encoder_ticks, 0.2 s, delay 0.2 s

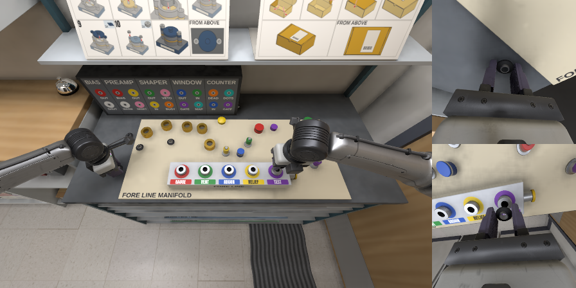R joints 81 51 -86 122 76 -88 71, 455 -208 114, 14 0 -99, 0 -100 0, 29. L joints 82 64 -103 104 82 -72 -18, 478 375 16, 0 0 -100, -86 -50 0, 29. Torso joints 290. Base. Head 0 59. Camera 228 0 605, 52 0 -85, 0 -100 0
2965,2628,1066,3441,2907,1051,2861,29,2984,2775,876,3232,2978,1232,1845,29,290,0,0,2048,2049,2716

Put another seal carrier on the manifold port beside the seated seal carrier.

2933,2627,1051,3436,2868,1075,2862,0,2984,2775,877,3232,2978,1233,1845,0,290,0,0,2048,2048,2715
